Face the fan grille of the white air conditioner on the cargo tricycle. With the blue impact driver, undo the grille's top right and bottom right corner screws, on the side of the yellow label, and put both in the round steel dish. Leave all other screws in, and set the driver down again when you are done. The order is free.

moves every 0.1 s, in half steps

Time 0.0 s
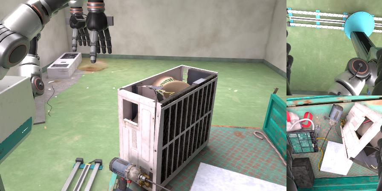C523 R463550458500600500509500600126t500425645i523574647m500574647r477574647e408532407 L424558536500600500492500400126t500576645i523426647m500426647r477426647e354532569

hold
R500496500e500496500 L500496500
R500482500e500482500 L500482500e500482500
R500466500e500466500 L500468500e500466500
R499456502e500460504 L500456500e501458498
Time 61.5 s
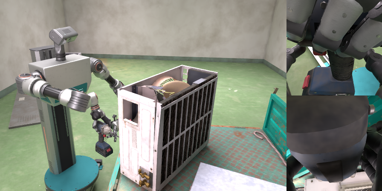C523 R435713594533592479566493575057t500460645i523529647m500534647r477533647e419630526 L435725597436517425424499565086t500553645i523398630m500449646r477398629e451686719

R504492498
hold
hold
Lt500491498m500506500
Lt500487492m500512494
Lt500486490m500513492
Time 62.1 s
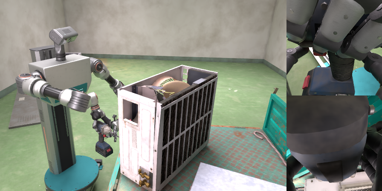C523 R435714594534592479566493575057t500460645i523529647m500534647r477533647e419630526 L435725597436517425424499565069t500544641i523398630m500457644r477398629e451686719

Lt500492492m500513487
Lt500495493m500505493
Lm500499502
hold
hold
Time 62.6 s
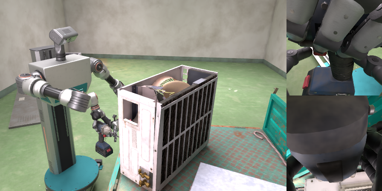C523 R435714594533592479566493575057t500460645i523529647m500534647r477533647e419630526 L435725597436517425424499565058t500536632i523398630m500460640r477398629e451686719

L498500499t500499498
Lt500498499m500503499
Lt500496503i500501501m500513497r500502502
Lt500488501i500504503m500527492r500506505
Lt500481496i500507505m500539484
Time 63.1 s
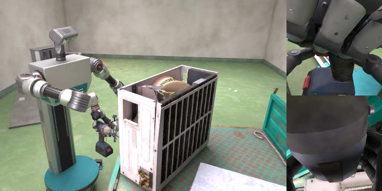C523 R435714594533592479566493575057t500460645i523529647m500534647r477533647e419630526 L434725597436517425424499565046t500532634i523400632m500469639r477400632e451686719

Lt500480493i500507506m500536483r500506505
Lt500479490i500506505m500527486r500506505
Lt500479489i500507505m500523489r500506505
Lm500523490r500507505
Li500505503m500522490r500504503
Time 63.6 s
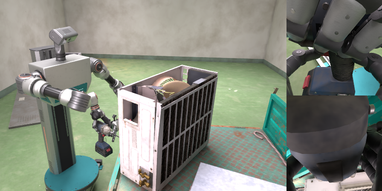C523 R435714594533592479566493575057t500460645i523529647m500534647r477533647e419630526 L434725597436517425424499565043t500534634i523410639m500474636r477409639e451686719

Li500506503
Li500507504m500522491r500502501
hold
Li500506503r500501500
Lr500503501
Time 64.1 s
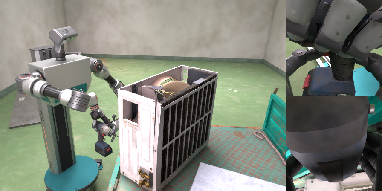C523 R434714595533592479566493575057t500460645i523529647m500534647r477533647e419630526 L434725598436517425424499565043t500535634i523418643m500474636r477412640e451686719

Lm500521492r500504502
Li500503501r500506503
Lt500476488m500520492r500506503
hold
Lm500521492r500505502
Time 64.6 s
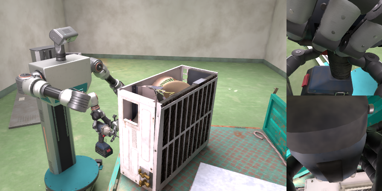C523 R435714593533592479566494575057t500459645i523529647m500534647r477533647e419630526 L435725597436517425424498565035t500526629i523422645m500473638r477419644e451686719

Lt500486490i500501501m500523482r500504502
Lt500497498i500502501m500516484r500504502
Lt500507503m500507490
L500500500500500500500t500510505m500504493
Lt500510505m500493503
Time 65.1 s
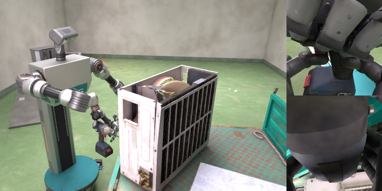C523 R435714593533592479566493575057t500460645i523529647m500534647r477533647e419630526 L436725597436517425424499565019t500520625i523424646m500484625r477424646e452686718

Lt500507503i500499500r500499500
hold
L500500500m500499500
Lt500503501
Lr500499499
hold
Lr500500499
Lt500503503i500497498m500499502r500497499
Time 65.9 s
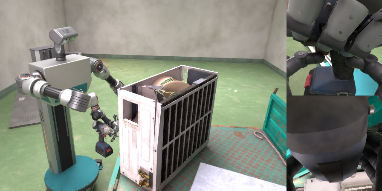C523 R436714593533592479566493575057t500460645i523529647m500534647r477533647e419630526 L436725597436517425424499565027t500525626i523423646m500480628r477422645e452686718

Lt500509512i500488493m500490511r500488494
Lt500518517i500486492m500483515r500482490
Lt500522517i500479486m500481514r500484490
Lt500523512i500484489m500483510r500488491
Li500488491m500488506r500492494
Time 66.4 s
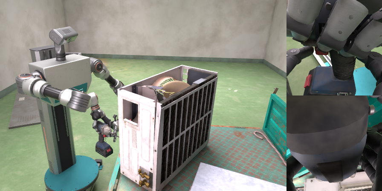C523 R436714593533592479566493575057t500459645i523529647m500534647r477533647e419630526 L436725597436517425424499565067t500544644i523403633m500459644r477404635e452686718

Lt500505501m500494502r500494494
Lt500499499m500499500
Lt500496499
Lr500498499
Lt500499500r500499500
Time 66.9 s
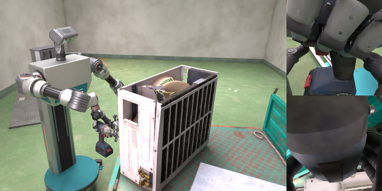C523 R436714594534592479566493575057t500459645i523529647m500534647r477533647e419630526 L436725597436517425424499565076t500548645i523397629m500454646r477398629e452686718

hold
L501498506
L506498516
R501490498 L515496529
R497490501 L529492537
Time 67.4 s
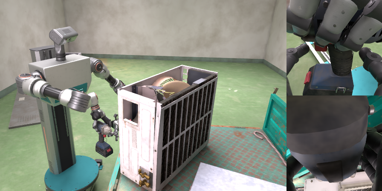C523 R436714593534592479566493575057t500459645i523529647m500534647r477533647e419630526 L437724600436517425424499565076t500548645i523397629m500454646r477397629e452684721

R495490504 L538490545
R491492506 L542488550
R479472510500506500500 L543486544499498502500
R462434516498514499500 L545482531498488503500
R463406510498522499500 L543480515498480503500
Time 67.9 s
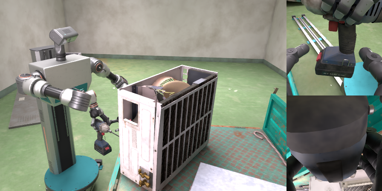C523 R431708595533591477570493571057t500460645i523529647m500534647r477533647e420628528 L450720611439516422421499561076t500548645i523397629m500454646r477398629e453676729

R481396493500530500500 L535480501496476502500
R500394474499536502500e496440481 L534480491495474504500
R508394458497536501500e489410476 L534480488497472505500
R511404441497534501500e476402459 L531480489497472505500
R517422425498532499500e461398447 L529480488495472504500
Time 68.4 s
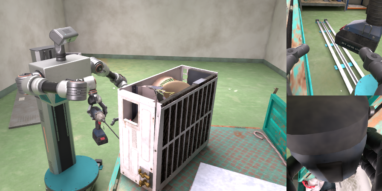C523 R430682586524591467588493546057t500460645i523529647m500534647r477533647e417611521 L460715610460512409408497540076t500548645i523397629m500454646r477398629e450673733

R521440411500528500500e449420435 L529480485495472504500
R524452402499522502500e443452426 L527484484495472504500
R523464396499516502500e437470424 L525484483495472504500
R520470397498510499500e432480424 L525486480495472504500
R515474398e428490426 L522488476495472504500
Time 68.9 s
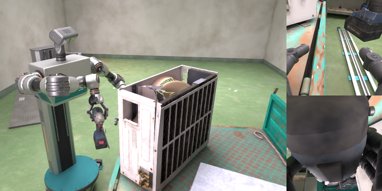C523 R437673559518591463595493529057t500460645i523529647m500534647r477533647e401599501 L469710604485507401401494514076t500548645i523397629m500454646r477398629e445675735

R512478396500496500500e420494428 L517490473497472505500
R510484395500490500500e414494431 L514494471497472505500
R510486395498486499500 L511494464495472504500
R507488396498484499500 L510498461495472504500
R507490396500482500500 L507500459495472504500
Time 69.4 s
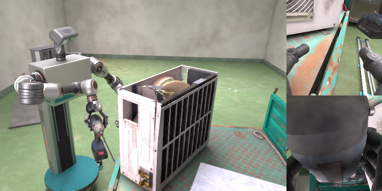C523 R440671529522591465592493538057t500460645i523529647m500534647r477533647e377600482 L473709595511503401401490488076t500548645i523397629m500454646r477398629e442680731

R513490394500482500500 L505502456495472504500
R520488397498482499500 L501504453497472505500
R532488402498480499500 L501504453498472503500
R543488406498478499500 L503504454498472503500
R552486410498478499500 L504504453497472505500e470552443
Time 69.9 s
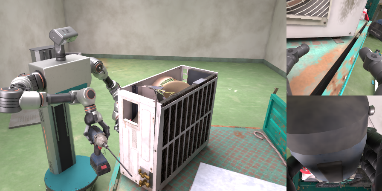C523 R448671499527591470583493555057t500460645i523529647m500534647r477533647e359605474 L475710582537501407408485463076t500548645i523397629m500454646r477398629e442691719

R557486413500478500500 L504504453495474504500e455556436
R557486413501476498500 L503504454495474504500
R559486414499476497500 L501504453497472505500
R562486416499478497500e526504507 L501502453497472505500
R568488420499478497500e542502512 L504502453497472505500
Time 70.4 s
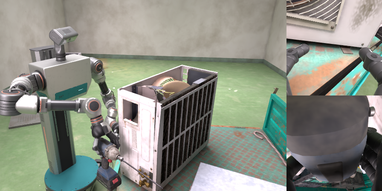C523 R465672474533592478569493572057t500460645i523529647m500534647r477533647e361608474 L477711568560500420422480441076t500548645i523397629m500454646r477398629e428706699

R573490426498480499500e555508518 L505504451495472504500
R580494434498484499500e568510527 L506504449496472502500
R574508450499488497500e571516531 L511502450498474503500
R560524465499492497500e562526530 L520502449497478505500
R538532481498496499500e543528522 L525500457498484503500
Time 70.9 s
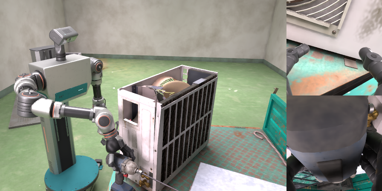C523 R484678455536592483558493581057t500460645i523529647m500534647r477533647e379614481 L481713554578500437439475425076t500548645i523397629m500454646r477398629e412712673

R517528496498498499500e519518512 L528498468
R503514507 L521498482
L508496495
hold
hold
